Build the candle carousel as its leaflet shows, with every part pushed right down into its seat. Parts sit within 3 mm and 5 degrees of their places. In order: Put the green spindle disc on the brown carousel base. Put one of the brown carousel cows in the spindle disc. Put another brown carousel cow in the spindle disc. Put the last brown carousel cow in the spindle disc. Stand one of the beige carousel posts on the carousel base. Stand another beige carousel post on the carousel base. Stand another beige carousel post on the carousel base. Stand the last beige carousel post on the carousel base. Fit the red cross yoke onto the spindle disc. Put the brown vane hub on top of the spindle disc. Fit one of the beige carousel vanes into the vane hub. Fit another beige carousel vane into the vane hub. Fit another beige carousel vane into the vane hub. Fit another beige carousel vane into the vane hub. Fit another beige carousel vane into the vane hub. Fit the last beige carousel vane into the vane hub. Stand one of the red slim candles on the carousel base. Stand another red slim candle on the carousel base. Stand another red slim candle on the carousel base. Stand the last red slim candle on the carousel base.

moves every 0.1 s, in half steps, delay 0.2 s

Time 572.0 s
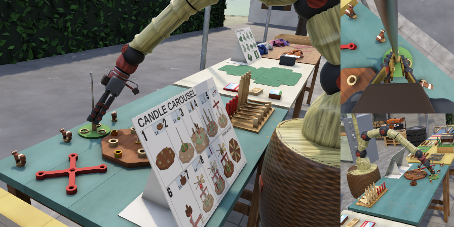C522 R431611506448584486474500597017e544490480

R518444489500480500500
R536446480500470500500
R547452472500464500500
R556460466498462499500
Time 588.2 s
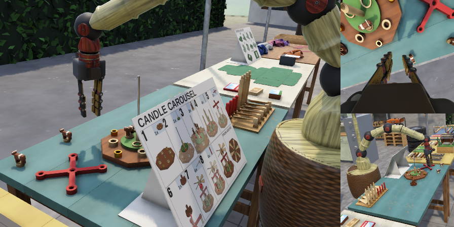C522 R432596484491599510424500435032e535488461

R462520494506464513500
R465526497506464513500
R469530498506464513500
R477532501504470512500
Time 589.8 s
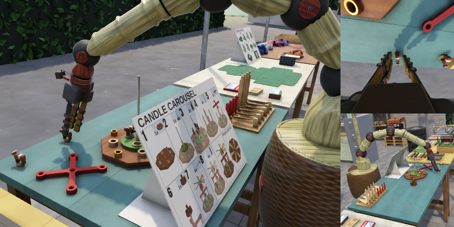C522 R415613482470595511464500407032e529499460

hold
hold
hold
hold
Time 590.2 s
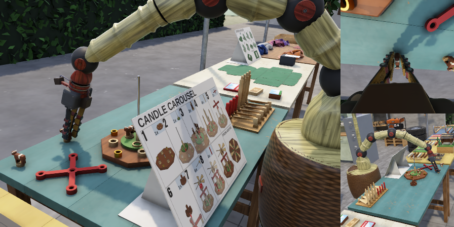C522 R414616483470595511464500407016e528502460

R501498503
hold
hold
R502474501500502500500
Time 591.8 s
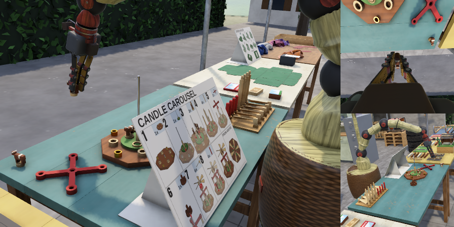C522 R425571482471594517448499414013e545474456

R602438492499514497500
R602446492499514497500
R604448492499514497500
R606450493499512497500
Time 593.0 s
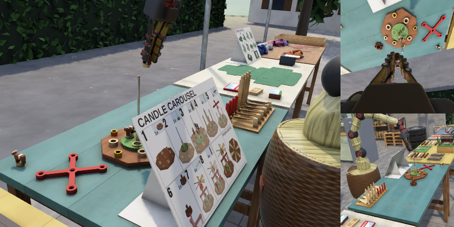C522 R486546477475594524428498431013e600447449

R513610500500512500500
R506610502500512500500
R502610501499512502500
R497610503499514502500
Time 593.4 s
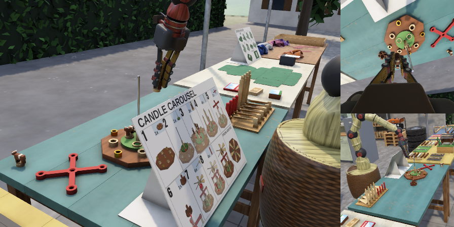C522 R492568477479594525422499437013e596450449

R492606504499512502500
R481592506499510502500
R472576510499508502500
R473556512501508503500
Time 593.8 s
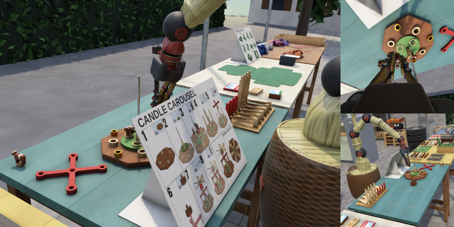C522 R490590477482595527417499445013e583457450

R481540513501506503500
R491518508
R499502504
hold
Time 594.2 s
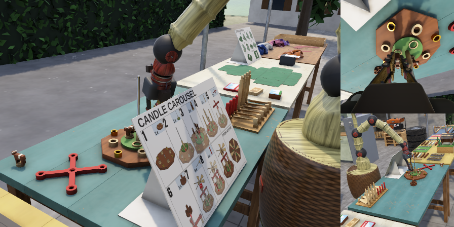C522 R485604479483594528414499450013e571465451

hold
hold
hold
hold
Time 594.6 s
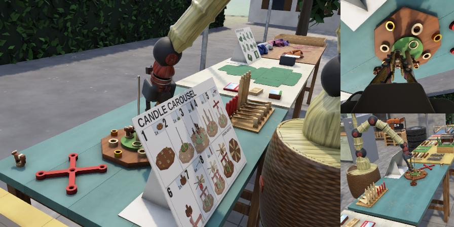C522 R485605479482594528414499450013e571465451

R501496503
hold
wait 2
R503504503498500499500
R503512503
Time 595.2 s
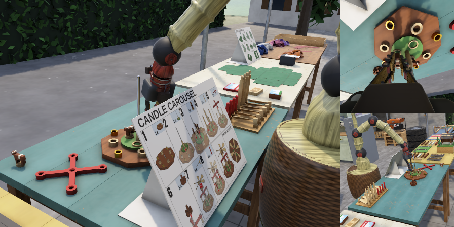C522 R484605479482594528414499450013e571465451

R503514503
R502510501
R502506501
R502504501
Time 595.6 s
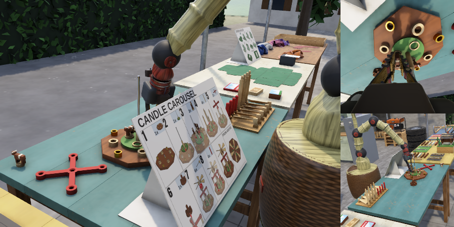C522 R485607480483595528414499450013e569466452

R502504501
R502504501
hold
hold
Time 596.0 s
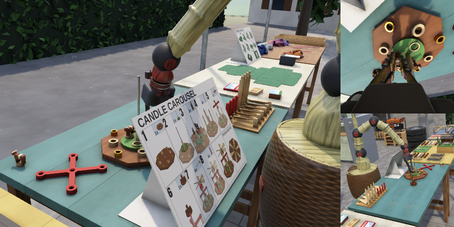C522 R484609479483594528414499450013e568467452

R503498503498502499510
R503498503498502499505
hold
hold
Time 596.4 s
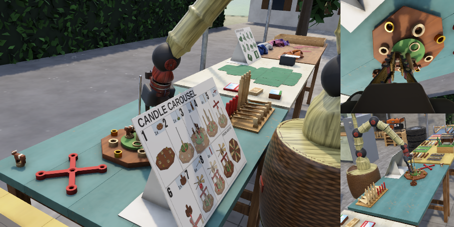C522 R484609480483595527413499450013e568468452

hold
R502498501
hold
hold
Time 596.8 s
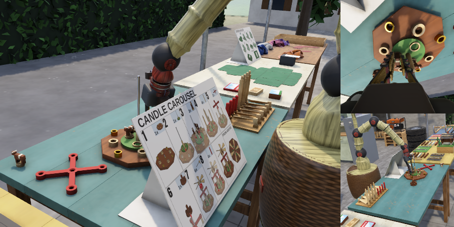C522 R485609480483595527413499450018e568468452

hold
R506472494
R513446487500498500500
R524420478502492501500
R530418468504488501500
R496438448504484501500
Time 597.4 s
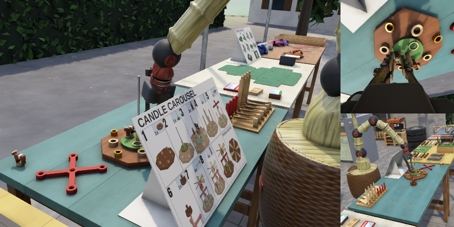C522 R485605478483595527413499450018e571465451

R452468429504482501500
R419494420502480501500
R411504420504480501500
R411502426503480503500
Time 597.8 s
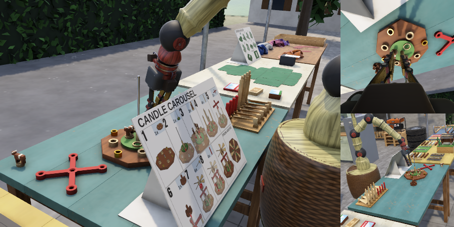C522 R485592468478593528419499441018e578459447

R411502430503480505500
R407502437501480504500
R400504446501480504514
R392504456503480505500
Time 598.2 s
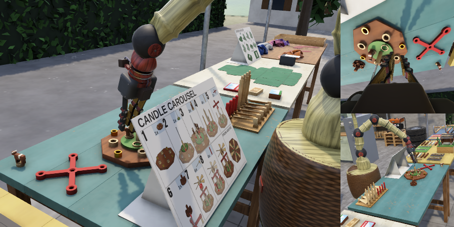C522 R466594452474593528428500431018e567465441

R390504463503480505500
R387504473502480507500
R386504483502480507500
R384504493502480507500
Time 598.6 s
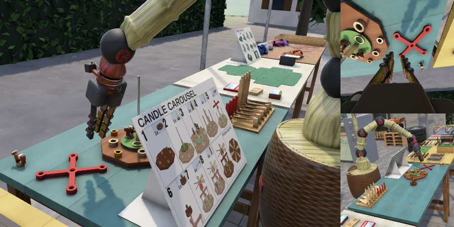C522 R445595442469592526438501422025e553473436

R385506498500480506500
R386514502500480506500
R391522504502480507500
R405532506502482507500
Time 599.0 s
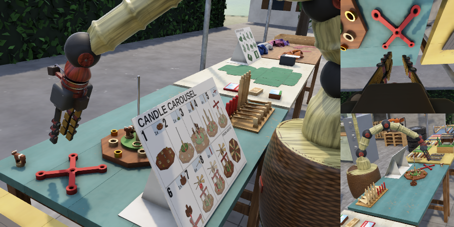C522 R421597439464590522449501414032e539484435

R422536508502484507500
R446536511500488506500
R468532513500492506500
R488516511
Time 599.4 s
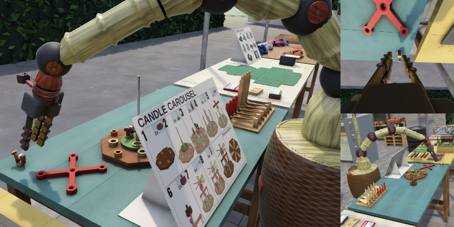C522 R401604439459589519460501408032e526499436

R498504506
hold
hold
hold
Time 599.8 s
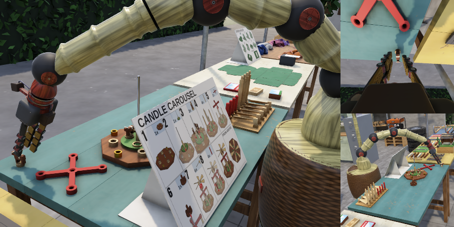C522 R396609440457588517463500407032e523505437

R495516503
R488532504500500500468
R485542506
R485530508
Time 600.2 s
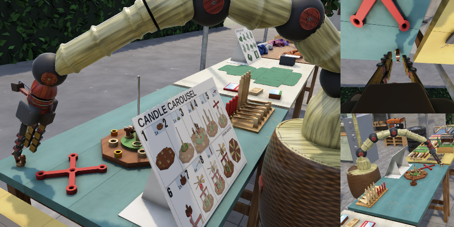C522 R396609440456588517463500407032e523506437

R494512506
hold
R504494501
hold
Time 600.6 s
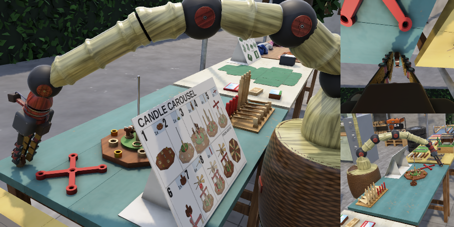C522 R392617441457588518463500407021e519513437

hold
hold
hold
hold
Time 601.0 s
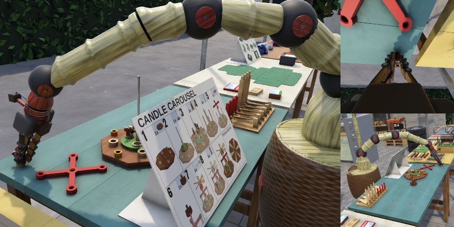C522 R392617441456588518463500407013e519513437

R504494501
R506494502
R506494502
hold
hold
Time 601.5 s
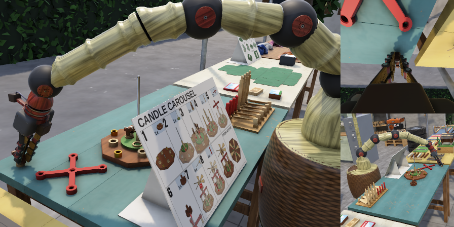C522 R393617441456588518463500407013e520512437

hold
R506478502500504500500
R509464503500510500500
R519456506500522500500
R532468511500534500500
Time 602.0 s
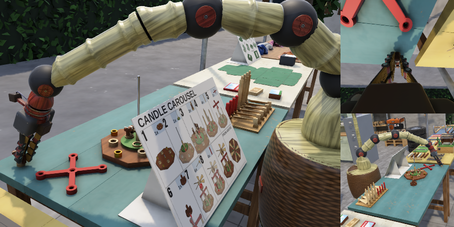C522 R393616442457588518462500407013e520512437

R538472513500540500500
R542478514500542500500
R543480516501542498500
R547484518501542498500
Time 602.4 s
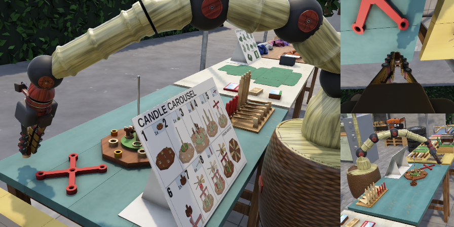C522 R398609443461588526444499417013e522507435

R545482517502542501500
R546484515502542501500
R546486515501542498500
R547486516501540498500
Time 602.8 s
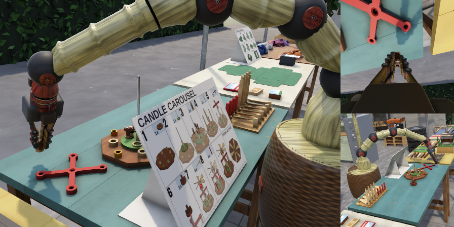C522 R406606446470588536423499436013e524504434

R547486516501542498500
R547486516500542500500
R547486516500542500500
R547488516500542500500
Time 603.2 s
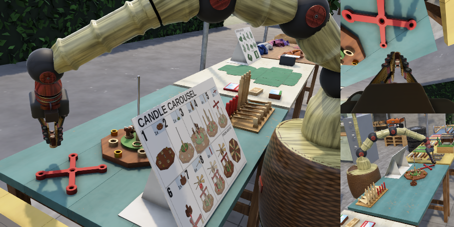C522 R415604449481588543408500461013e525502432

R547488516501542498500
R547488516501542498500
R546488515501542498500
R547488516500542500500
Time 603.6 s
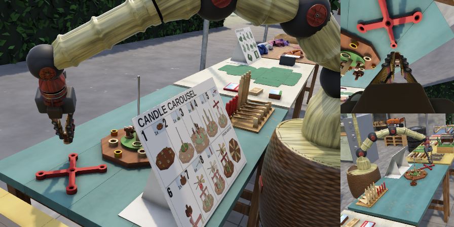C522 R424602451494589546401499489013e526501433

R547488516500540500500
R547488516500540500500
R546488515501542498500
R546488513501542498500
